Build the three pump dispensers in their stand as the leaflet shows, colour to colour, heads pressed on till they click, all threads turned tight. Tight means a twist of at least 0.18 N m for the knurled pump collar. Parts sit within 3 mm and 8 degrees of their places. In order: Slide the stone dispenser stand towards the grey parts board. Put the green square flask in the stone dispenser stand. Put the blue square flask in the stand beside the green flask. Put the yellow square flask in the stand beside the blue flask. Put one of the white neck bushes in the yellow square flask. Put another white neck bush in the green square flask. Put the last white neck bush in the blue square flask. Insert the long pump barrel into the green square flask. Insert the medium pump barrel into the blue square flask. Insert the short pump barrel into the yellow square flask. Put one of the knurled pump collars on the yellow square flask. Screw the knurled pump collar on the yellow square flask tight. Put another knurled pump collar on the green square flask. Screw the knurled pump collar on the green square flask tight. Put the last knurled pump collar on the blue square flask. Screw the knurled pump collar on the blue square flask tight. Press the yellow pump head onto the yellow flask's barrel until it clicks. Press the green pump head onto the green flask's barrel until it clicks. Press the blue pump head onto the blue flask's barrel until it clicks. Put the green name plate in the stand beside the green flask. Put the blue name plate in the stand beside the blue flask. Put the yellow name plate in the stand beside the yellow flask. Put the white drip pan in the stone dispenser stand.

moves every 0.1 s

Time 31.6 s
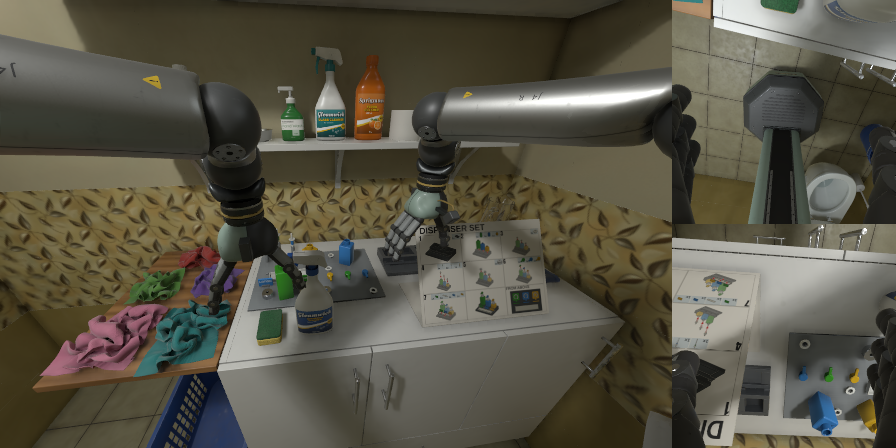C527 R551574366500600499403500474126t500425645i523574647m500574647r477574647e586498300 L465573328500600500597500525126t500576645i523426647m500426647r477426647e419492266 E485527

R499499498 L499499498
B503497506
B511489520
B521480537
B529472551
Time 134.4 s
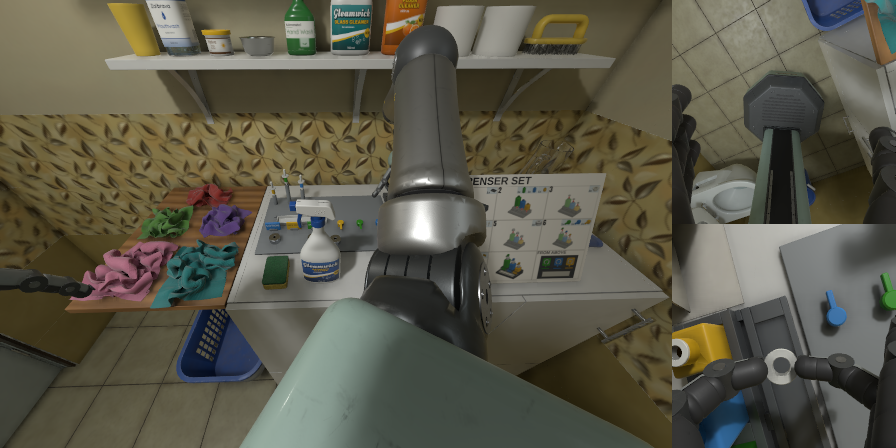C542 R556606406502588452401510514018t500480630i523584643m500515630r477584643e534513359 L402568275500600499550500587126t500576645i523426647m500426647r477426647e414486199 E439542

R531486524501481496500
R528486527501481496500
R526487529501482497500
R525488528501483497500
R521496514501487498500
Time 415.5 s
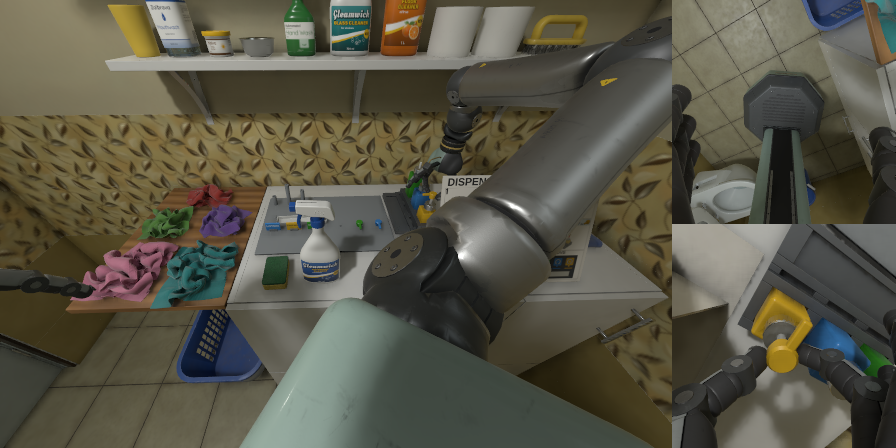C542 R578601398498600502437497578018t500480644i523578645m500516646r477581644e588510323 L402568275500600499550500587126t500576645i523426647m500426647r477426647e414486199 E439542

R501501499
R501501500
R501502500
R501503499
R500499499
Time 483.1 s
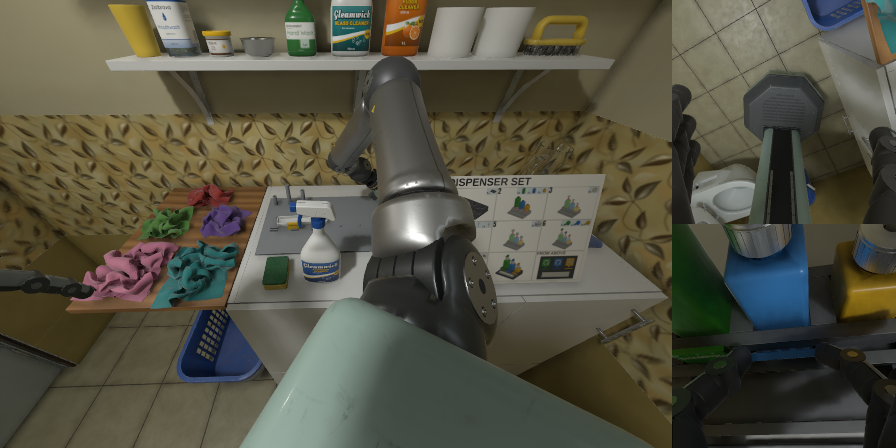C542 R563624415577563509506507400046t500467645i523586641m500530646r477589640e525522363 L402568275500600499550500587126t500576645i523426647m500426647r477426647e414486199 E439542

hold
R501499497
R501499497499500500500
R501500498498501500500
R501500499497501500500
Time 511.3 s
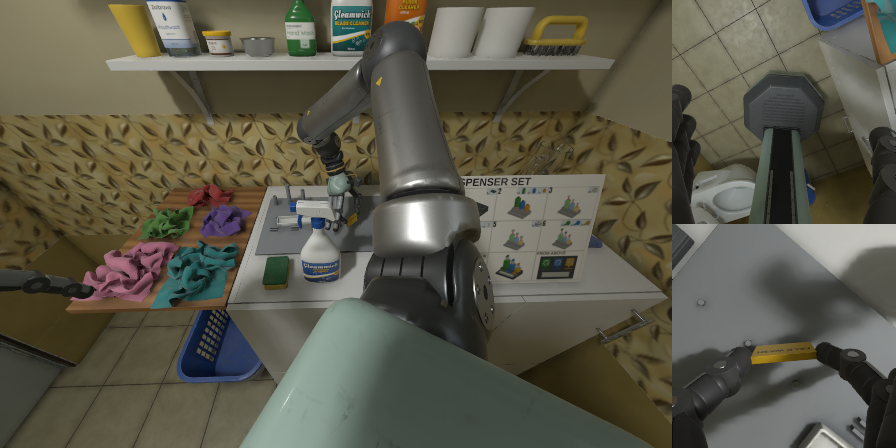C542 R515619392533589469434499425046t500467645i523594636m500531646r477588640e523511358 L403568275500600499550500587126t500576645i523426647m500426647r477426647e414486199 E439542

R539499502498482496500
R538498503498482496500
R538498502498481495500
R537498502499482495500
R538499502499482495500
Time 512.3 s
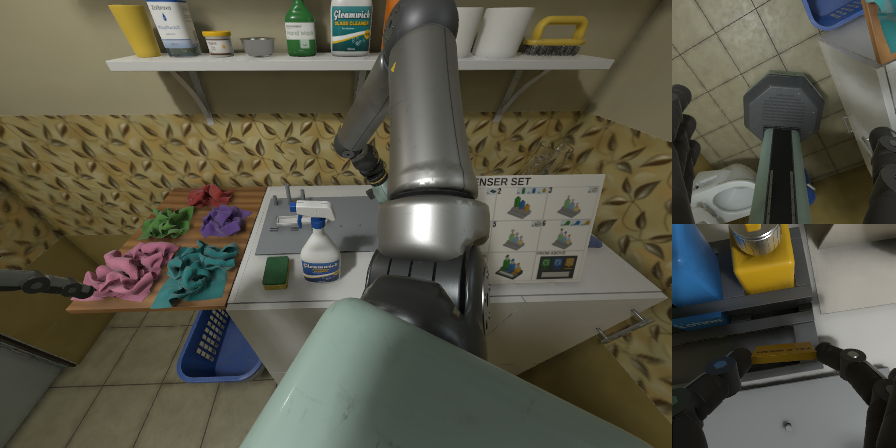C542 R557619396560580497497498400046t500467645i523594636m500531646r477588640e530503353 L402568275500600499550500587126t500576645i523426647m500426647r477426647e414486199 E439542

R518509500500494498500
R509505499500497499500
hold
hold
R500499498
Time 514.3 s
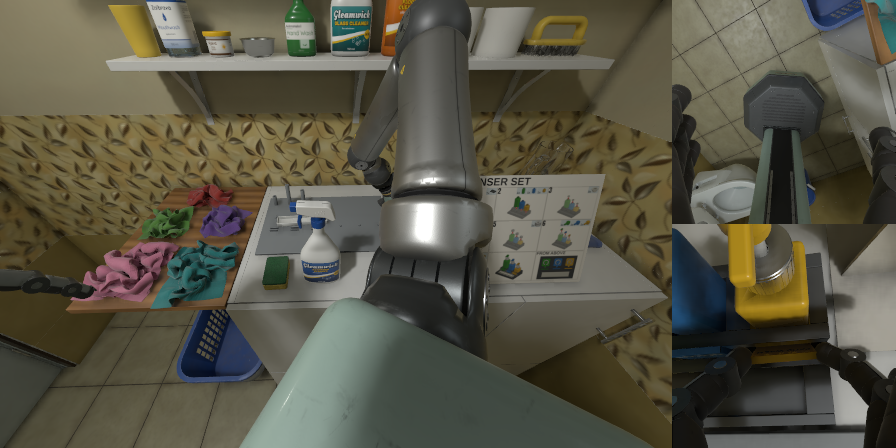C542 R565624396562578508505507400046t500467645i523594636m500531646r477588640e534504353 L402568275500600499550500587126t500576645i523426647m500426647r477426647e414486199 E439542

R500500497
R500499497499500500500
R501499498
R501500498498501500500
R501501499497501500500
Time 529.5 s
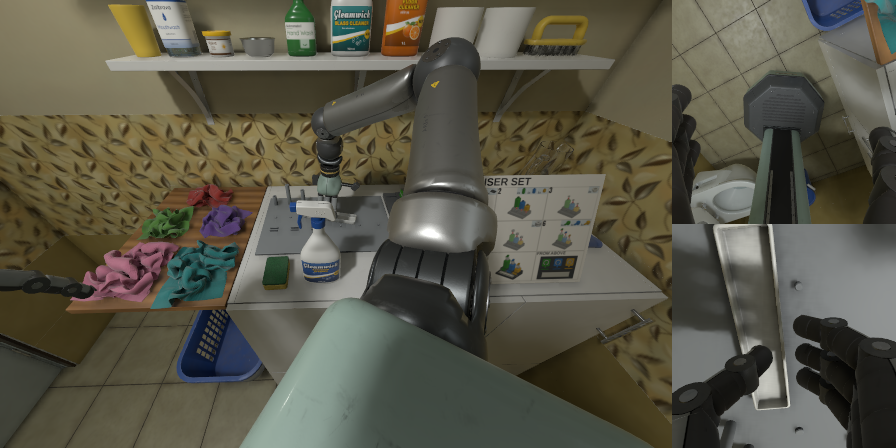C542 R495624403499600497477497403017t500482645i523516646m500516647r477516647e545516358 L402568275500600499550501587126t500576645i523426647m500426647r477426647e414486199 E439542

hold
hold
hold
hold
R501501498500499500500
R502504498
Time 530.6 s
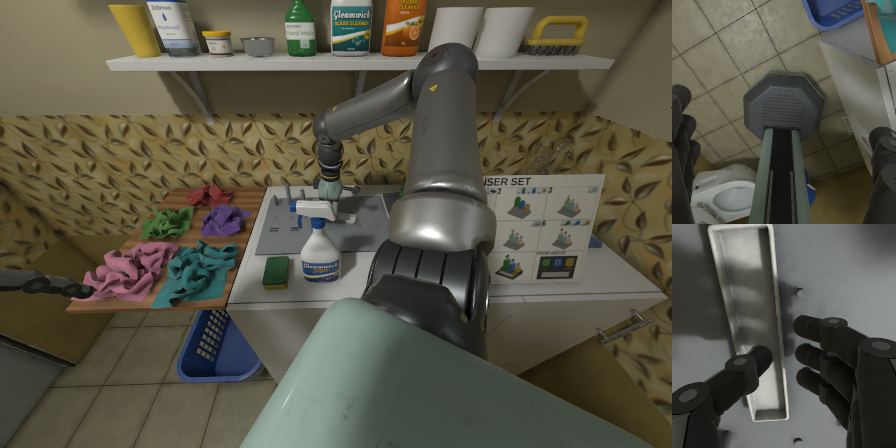C542 R496628402500600498479498402017t500482645i523516646m500516647r477516647e545518358 L402568275500600499550500587126t500576645i523426647m500426647r477426647e414486199 E439542

R500504499
R500504499
R500504499
R501504499
R501503499
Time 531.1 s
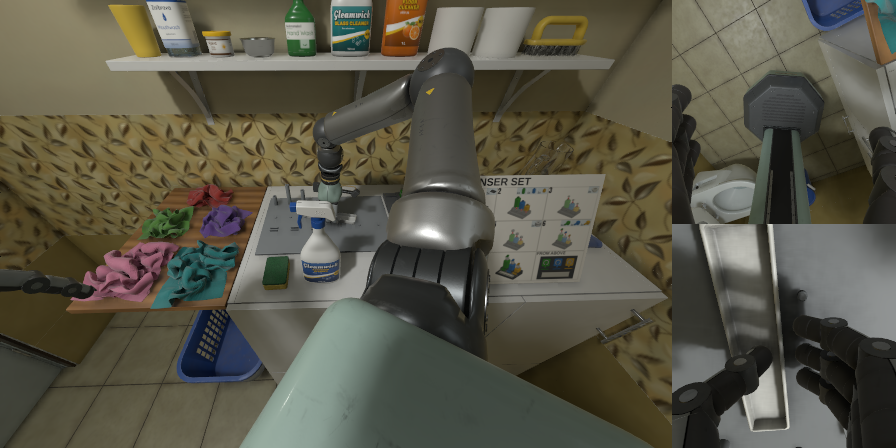C542 R496631402500600498479498402017t500482645i523516646m500516647r477516647e545519359 L402568275500600499550500587126t500576645i523426647m500426647r477426647e414486199 E439542

R501502498
R501501498
R501499499
hold
R500499498
hold
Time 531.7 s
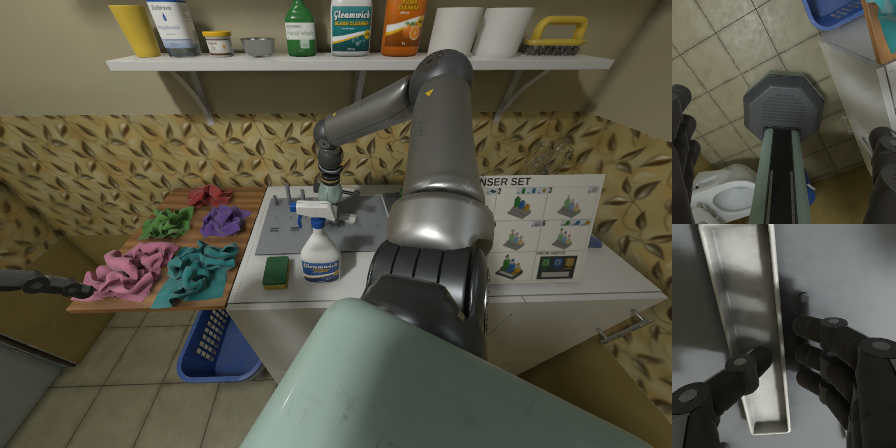C542 R496631403500600498479498402016t500482645i523516646m500516647r477516647e545520360 L402568275500600499550500587126t500576645i523426647m500426647r477426647e414486199 E439542

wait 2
Rt500501500i500499500m500498500r500498500
Rt500505500i500495500m500495500r500495500
Rm500495500r500495500
Rt500505500i500495500m500495500r500495500
Rt500505500i500495500m500495500r500495500
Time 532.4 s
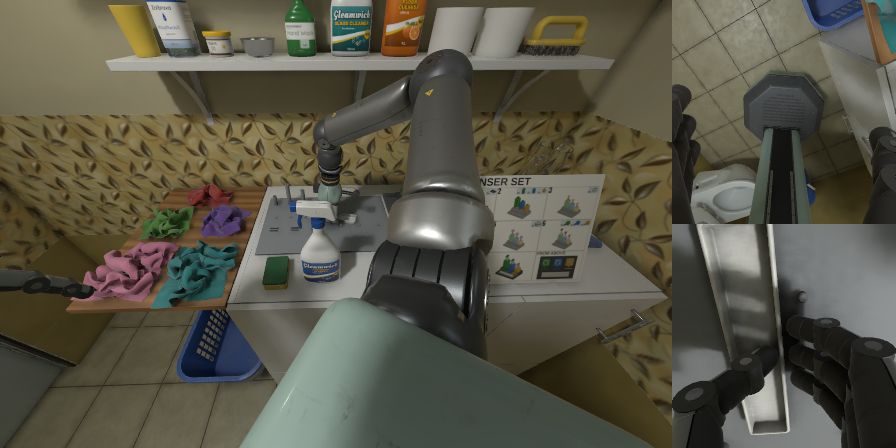C542 R496631402500600498479498402008t500486645i523511647m500511647r477511647e545520360 L402568275500600499550500587126t500576645i523426647m500426647r477426647e414486199 E439542

Rt500505500i500495500m500495500r500495500
Rt500505500i500495500m500495500r500494500
Rt500501500i500499500m500499500r500499500
Rt500504498i500499499m500498499r500498499
Rt500508496i500497498m500497498r500497498
Rt500510494i500496497m500495497r500495497
Rt500509496i500496498m500496498
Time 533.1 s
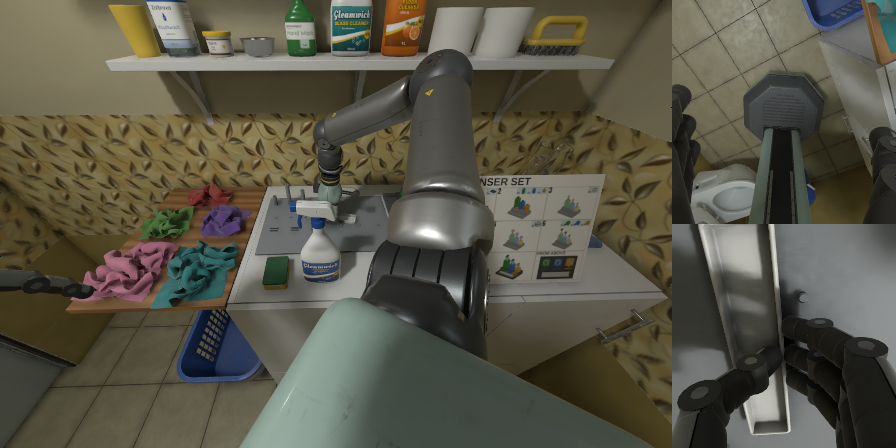C542 R496631402500600498479498402000t500490644i523507646m500507646r477507647e545520359 L402568275500600499550500587126t500576645i523426647m500426647r477426647e414486199 E439542

Rt500510496i500495498m500495498r500494498
Rr500495498
hold
hold
R501488499
R502478499500501500500
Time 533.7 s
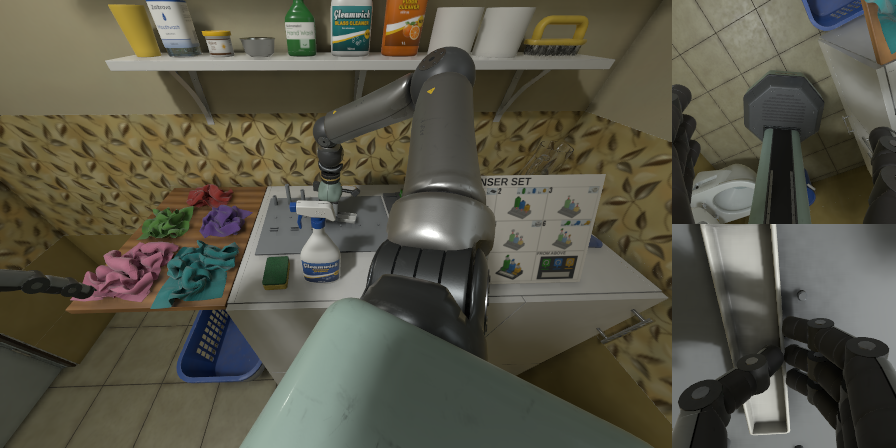C542 R496628402499600498479497402000t500491644i523507646m500507646r477507646e545519359 L402568275500600499550501587126t500576645i523426647m500426647r477426647e414486199 E439542

R506475500500504500500
R511478501500507500500
R519487503500512500500
R525495504500515500500
R528499505500517500500
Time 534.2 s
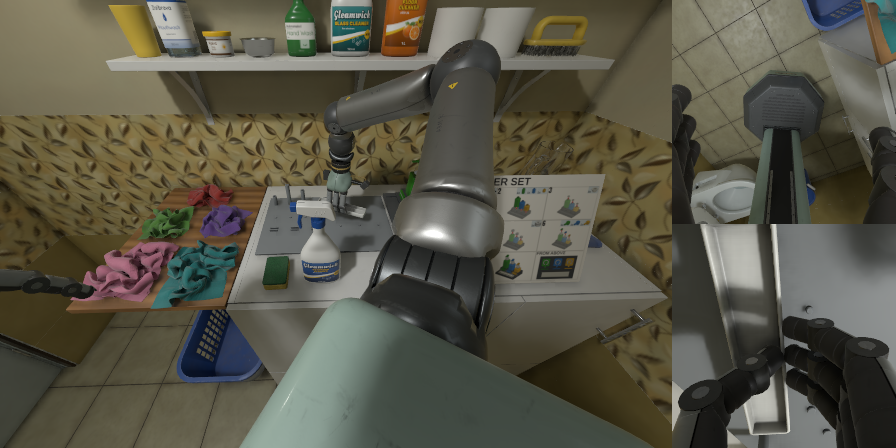C542 R505621405499600498459497409000t500491644i523507646m500507646r477507646e552517356 L402568275500600499550500587126t500576645i523426647m500426647r477426647e414486199 E439542

R528499505500518500500
R527499504500518500500
R526498504500517500500
R527498504500517499500
R528499504500518499500
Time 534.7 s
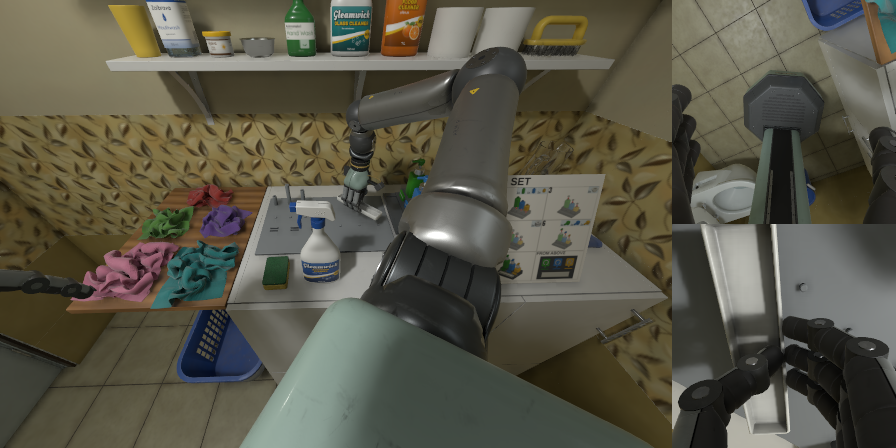C542 R520621408498600498431497427000t500491644i523507646m500507646r477507646e561519353 L402568275500600499550500587126t500576645i523426647m500426647r477426647e414486199 E439542

R528499505500518500500
R527498505500517500500
R527498504500517500500
R527498504500518500500
R528498505500518500500
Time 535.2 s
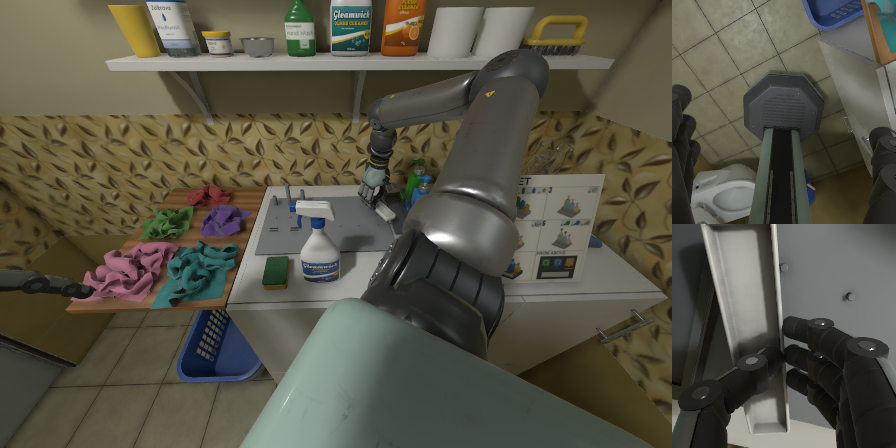C542 R535621411497600498411497455000t500491644i523507646m500507646r477507646e567519349 L402568275500600499550500587126t500576645i523426647m500426647r477426647e414486199 E439542

R527499505500517500500
R527499505500517500500
R527499504500517500500
R526498504500517500500
R525499504500517499500
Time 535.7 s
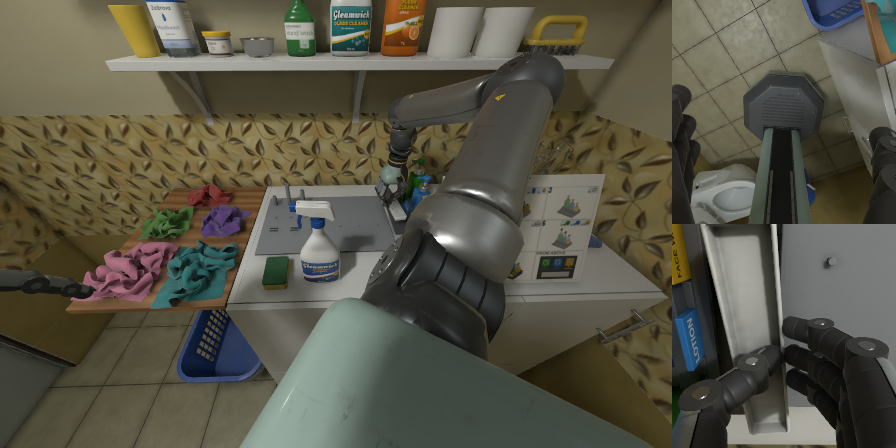C542 R549621414497600499401497486000t500491644i523507646m500507646r477507646e571520347 L402568275500600499550500587126t500576645i523426647m500426647r477426647e413486199 E439542

R519504503500512499500
R511509501500507500500
R505507499
R502501499501501500500
hold
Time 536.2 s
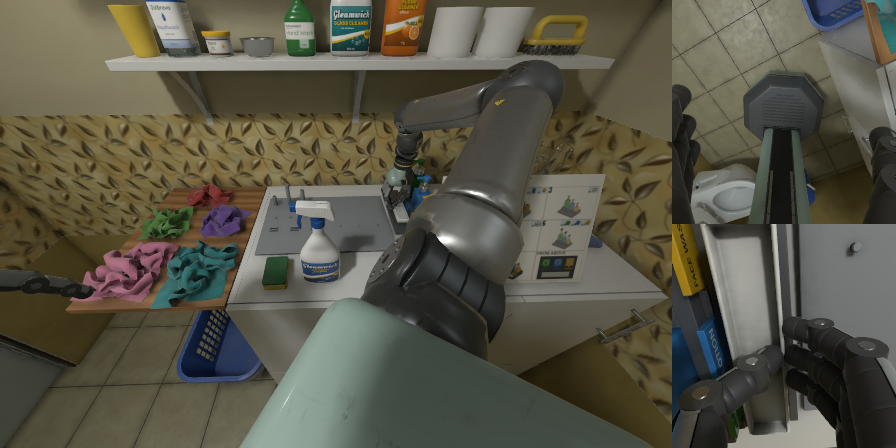C542 R554624415497600500400497496000t500491644i523507646m500507646r477507646e573522347 L402568275500600499550500587126t500576645i523426647m500426647r477426647e413486199 E439542

hold
hold
hold
R500500499
R499502500500499500500
R499503501
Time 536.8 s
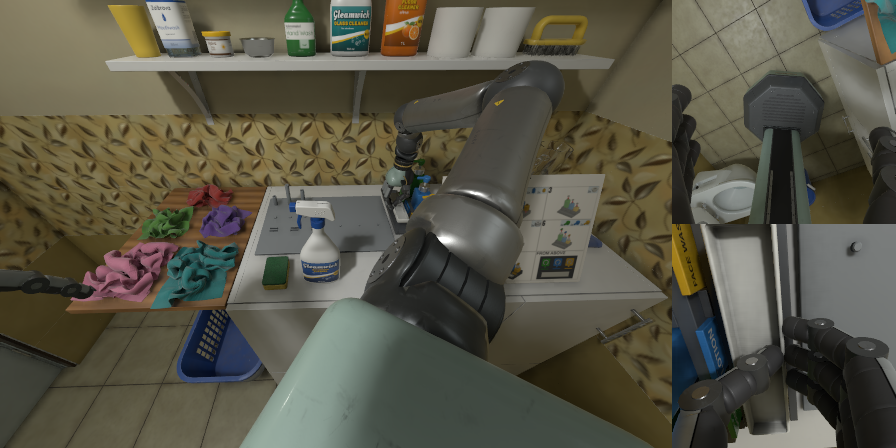C542 R553624416497600500400497495000t500491644i523507646m500507646r477507646e572522347 L402568275500600499550500587126t500576645i523426647m500426647r477426647e413486199 E439542

R500504501500499500500
R500504501500499500500
R500503500
R500502499
R500502499
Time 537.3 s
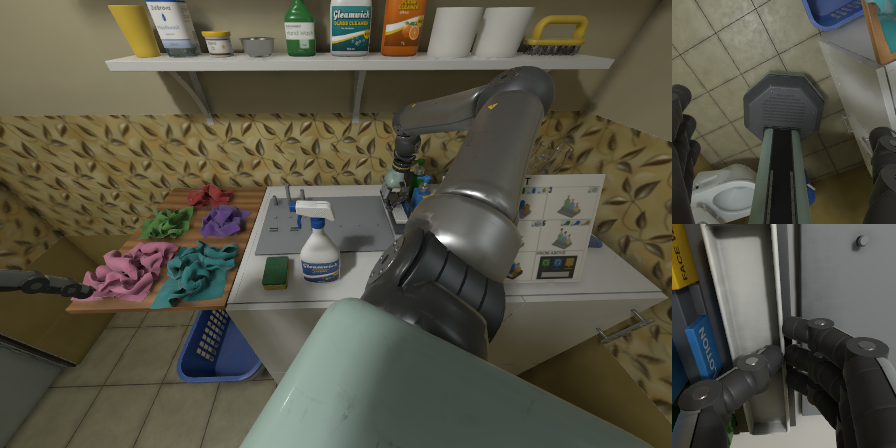C542 R553627417497600499400497494000t500491644i523507646m500507646r477507646e572524349 L402568275500600499550500587126t500576645i523426647m500426647r477426647e414486199 E439542

R500501499
R501501498
R501501498
R500501498
R500499498
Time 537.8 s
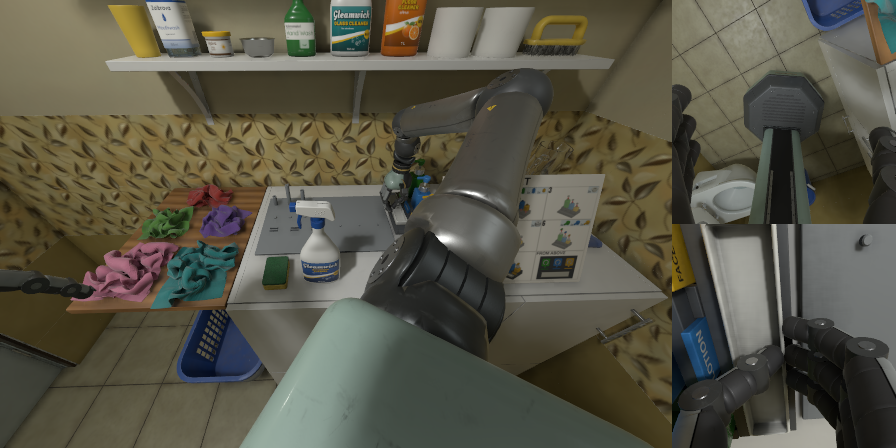C542 R553628417497600500400497494000t500491644i523507646m500507646r477507646e572525349 L402568275500600499550500587126t500576645i523426647m500426647r477426647e413486199 E439542

hold
hold
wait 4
R501498499
R503498499
R504499499
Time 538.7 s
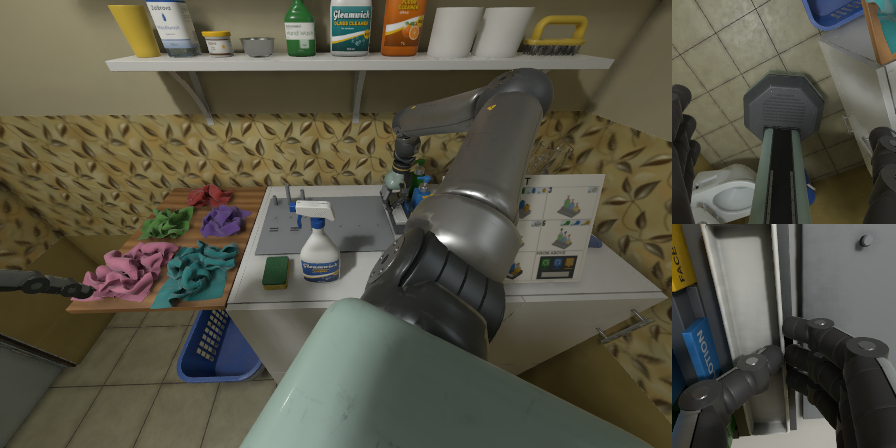C542 R554628417497600500400497494000t500491644i523507646m500507646r477507646e572524349 L402568275500600499550500587126t500576645i523426647m500426647r477426647e414486199 E439542

R503499499
hold
R501499499501500500500
R501500498502500500500
R500501498502500500500
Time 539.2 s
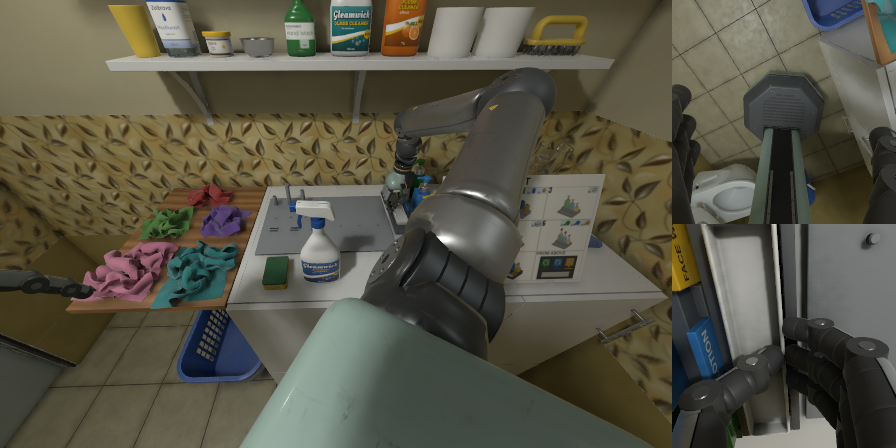C542 R554628417497600501400497494000t500491644i523508646m500507646r477507646e573524348 L402568275500600499550500587126t500576645i523426647m500426647r477426647e414486199 E439542

R500500497
R500499496
R501499496
R501499496
R500499495
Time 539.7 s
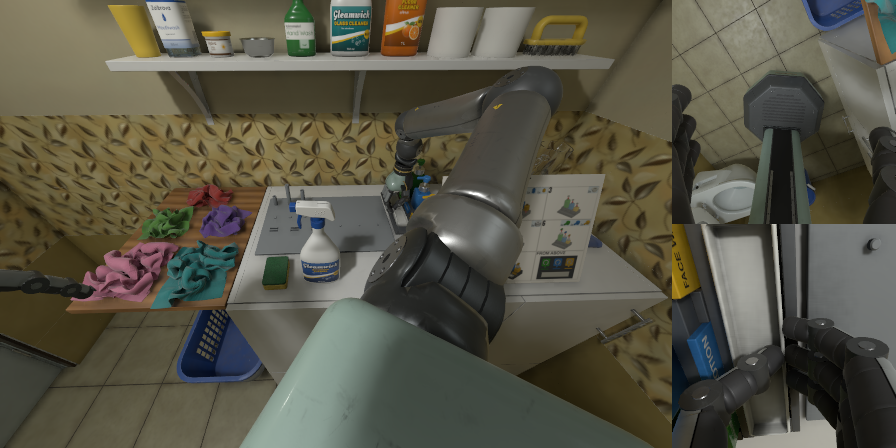C542 R554629416497600502400497494000t500491644i523508646m500507646r477507646e573524347 L402568275500600499550500587126t500576645i523426647m500426647r477426647e414486199 E439542

R500499495
R501498496
R501498496
hold
R500498498
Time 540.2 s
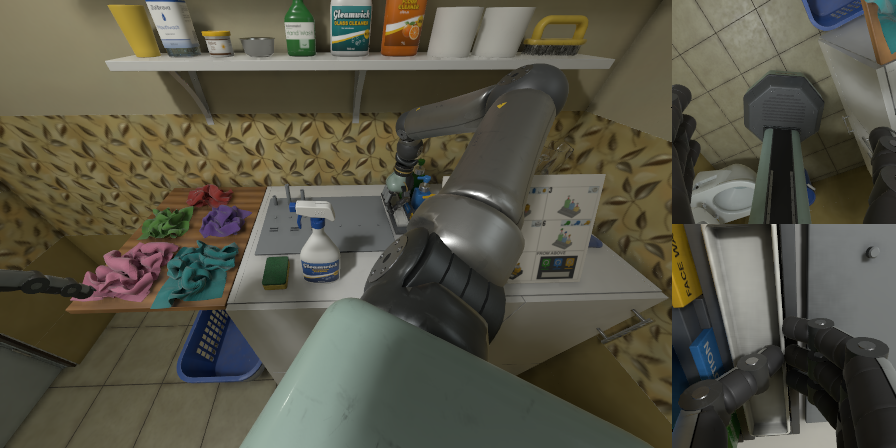C542 R554629414497600502400497494000t500491644i523508646m500507646r477507646e574523346 L402568275500600499550501587126t500576645i523426647m500426647r477426647e414486199 E439542

hold
hold
hold
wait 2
R500500499
R500501499499500500500
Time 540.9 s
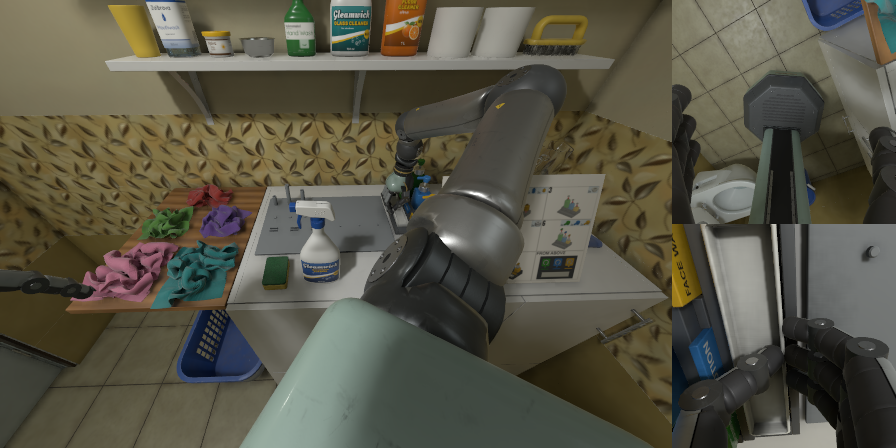C542 R554629415497600502400497494000t500491644i523507646m500507646r477507646e574523347 L402568275500600499550500587126t500576645i523426647m500426647r477426647e413486199 E439542

R500501499498500500500
R500501499498500500500
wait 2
Rt500507497i500496498m500496498
Rt500502499i500499499m500499499r500498499
Rt500499500i500501500m500501500r500501500
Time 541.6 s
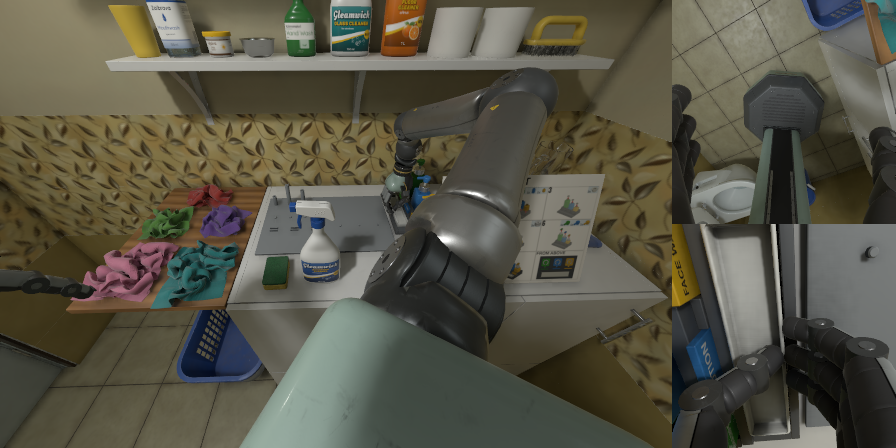C542 R554629415497600499400497494000t500490645i523508646m500507646r477507646e573524348 L402568275500600499550500587126t500576645i523426647m500426647r477426647e414486199 E439542

hold
Rt500499500i500501500m500501500r500501500
Rt500499500i500501500m500501500r500502500
Rt500497500i500503500m500504500r500504500
Rt500492500i500508500m500509500r500509500
Rt500491500m500509500r500509500
Rt500491501i500505501m500505501
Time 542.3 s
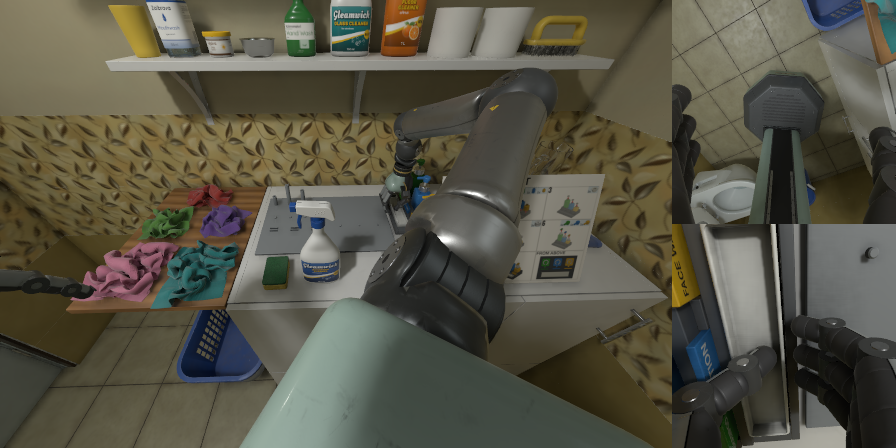C542 R554629415497600499400497494014t500484644i523515646m500516646r477516646e573524348 L402568275500600499550500587126t500576645i523426647m500426647r477426647e414486199 E439542

R501497499t500492501r500502501
R501488499
R500477499501501500500t500498501m500499500
R495474498502507500500t500502500r500499500
R491476497502513499500t500504500
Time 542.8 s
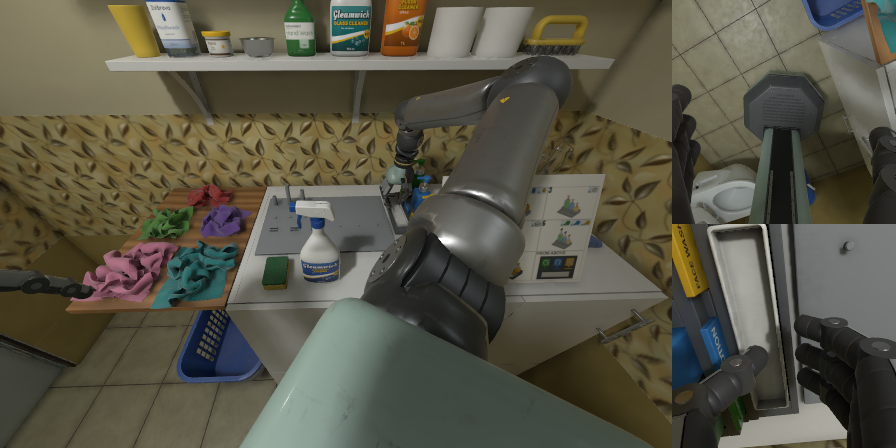C542 R552621415497600501400497501019t500479645i523516647m500516647r477516647e573521346 L402568275500600499550500587126t500576645i523426647m500426647r477426647e413486199 E439542

R488480497503516499500
R487482499503518499500
R487484499503518499500
R486484498503518499500
R486483498503518499500
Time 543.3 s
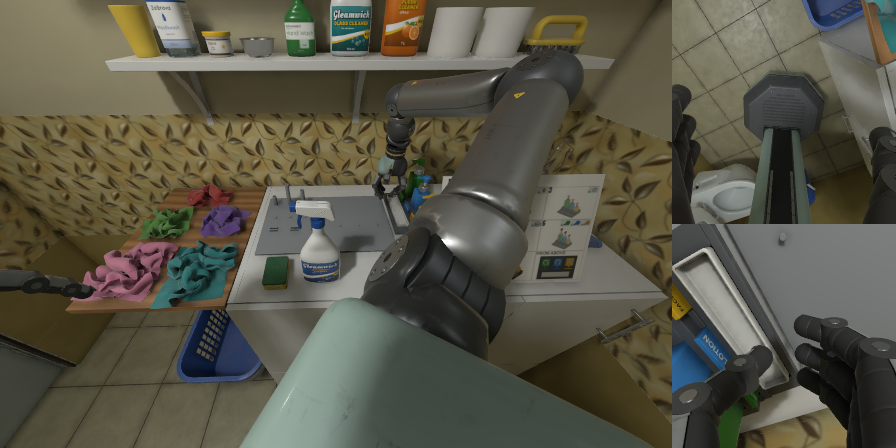C542 R546613415501600507405499531016t500482645i523516647m500516647r477516647e575519344 L402568275500600499550501587126t500576645i523426647m500426647r477426647e414486199 E439542

R486482498503518498500e493494502
R487483498503518498500e488489503
R487483499503518498500e485486503
R486484499503518498500e481483503
R486484498503518497500e478481503
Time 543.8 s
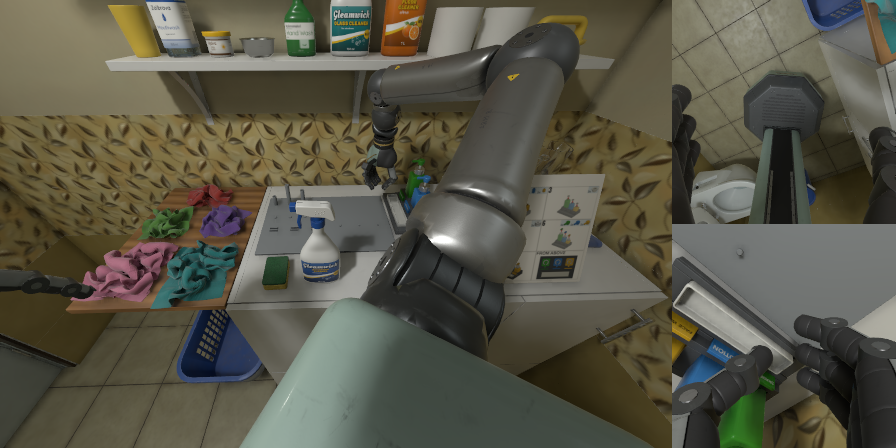C542 R538603415509599511423500564016t500482645i523516647m500516647r477516647e568512344 L402568275500600499550501587126t500576645i523426647m500426647r477426647e414486199 E439542

R489487498502514498500e482487503
R493490498501510499500
R497494499501506500500
hold
R501499498500500500500
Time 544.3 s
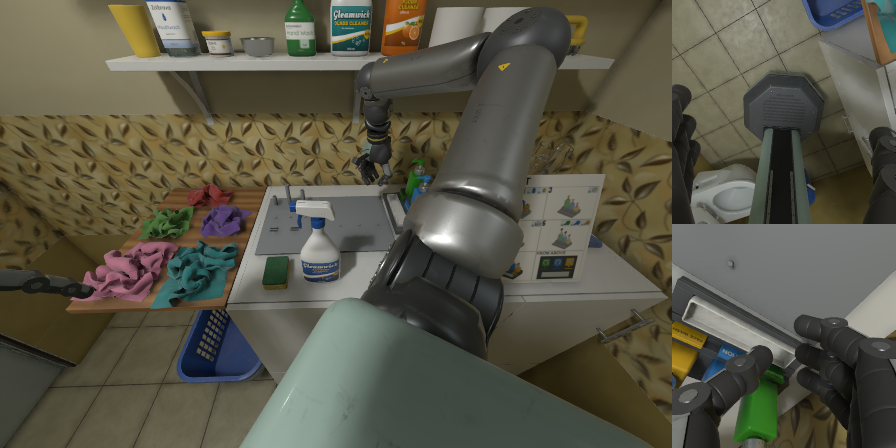C542 R535600415512599512433500574016t500482645i523516647m500516647r477516647e564508345 L402568275500600499550501587126t500576645i523426647m500426647r477426647e414486199 E439542

hold
Rt500498500i500501500m500502500r500501500
Rt500495500i500505500m500505500r500505500
Rt500492500i500508500m500508500r500508500
Rt500489500i500511500m500511500r500511500
Rt500488500i500511500m500512500r500512500
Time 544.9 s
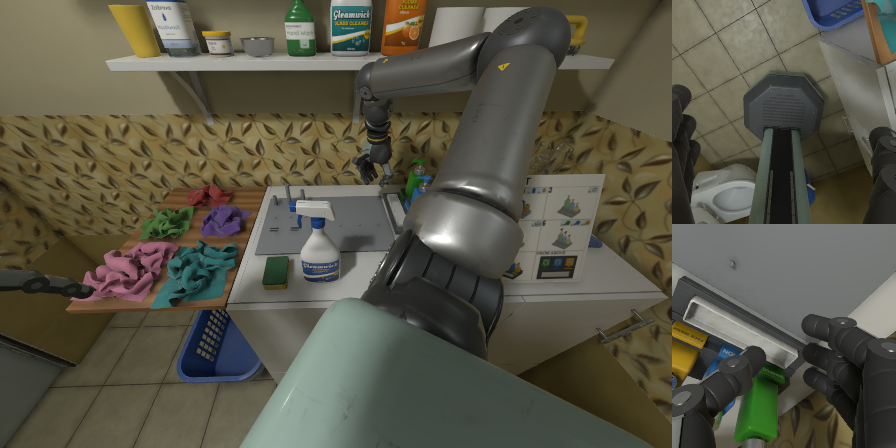C542 R535600415513599512433500574030t500476645i523524647m500523647r477523647e564508345 L402568275500600499550500587126t500576645i523426647m500426647r477426647e414486199 E439542

Rt500488500i500512500m500512500r500512500
Rt500488500i500512500m500512500r500512500
Rt500487500i500512500m500511500r500512500
Rt500487500i500512500m500512500r500512500
Rt500487500i500512500m500512500r500512500
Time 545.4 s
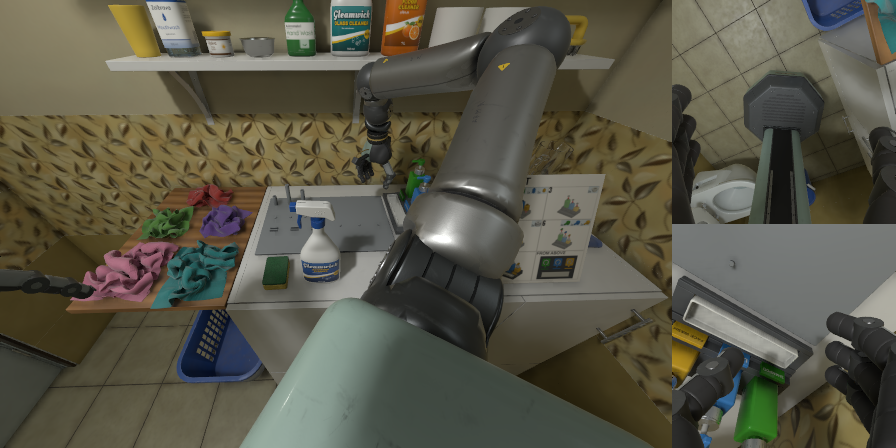C542 R535600415513599512433500574065t500458645i523541647m500541647r477541647e564508345 L402568275500600499550500587126t500576645i523426647m500426647r477426647e414486199 E439542

Rt500487500i500512500m500512500r500511500
Rt500487499i500511499m500512499r500511499
Rt500487499i500511499m500511499r500511499
Rt500488500i500511500m500511500r500512500
Rt500488500i500512500m500512500r500512500
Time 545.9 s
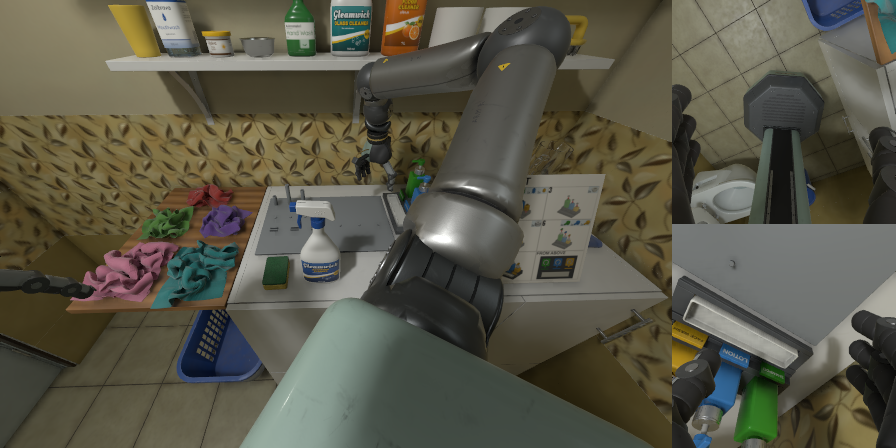C542 R535600415513599512433500574101t500440645i523559647m500559647r477559647e564508345 L402568275500600499550500587126t500576645i523426647m500426647r477426647e414486199 E439542

Rt500487500i500510500m500510500r500510500
Rt500489500i500508500m500507500r500507500
Rt500494501i500507500m500507500r500507500
Rt500497501i500505500m500505500r500506500
Rt500497500i500503500
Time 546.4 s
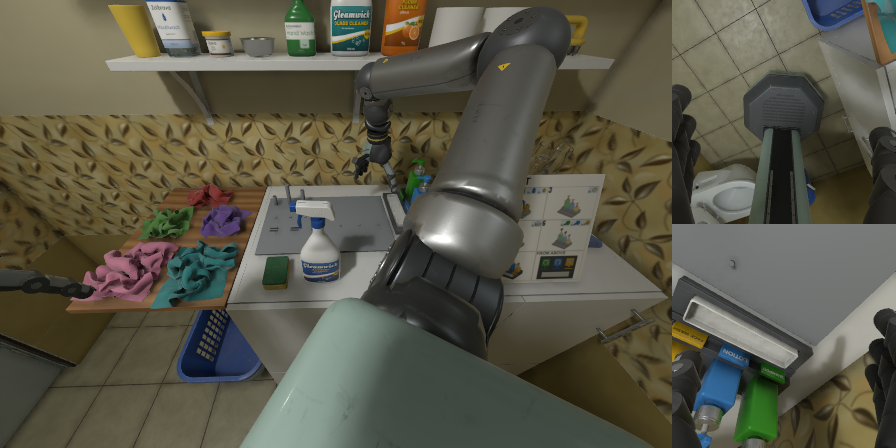C542 R535600415513599512433500574126t500427646i523573647m500573647r477573647e564508345 L402568275500600499550500587126t500576645i523426647m500426647r477426647e414486199 E439542

Rm500501500r500501500
hold
hold
hold
hold
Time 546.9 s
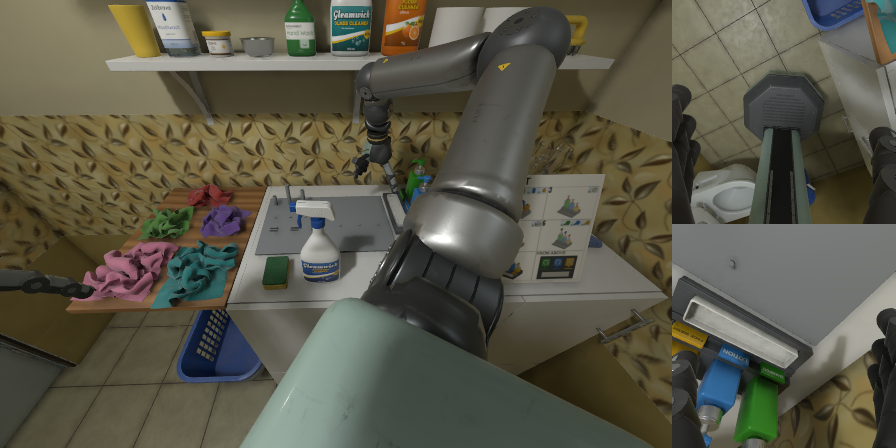C542 R535600415513599512433500574126t500424645i523574647m500574646r477574647e564508345 L402568275500600499550500587126t500576645i523426647m500426647r477426647e414486199 E439542

hold
hold
hold
hold
hold
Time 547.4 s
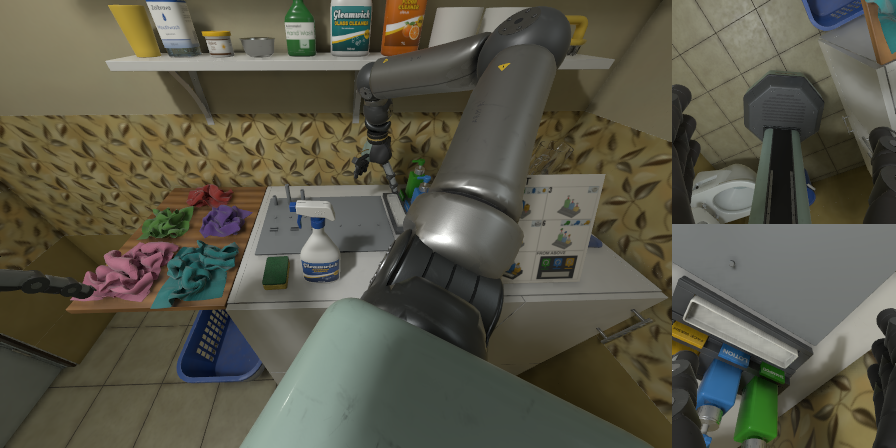C542 R535600415513599512433500574126t500424645i523574647m500574646r477574647e564508345 L402568275500600499550500587126t500576645i523426647m500426647r477426647e414486199 E439542

done
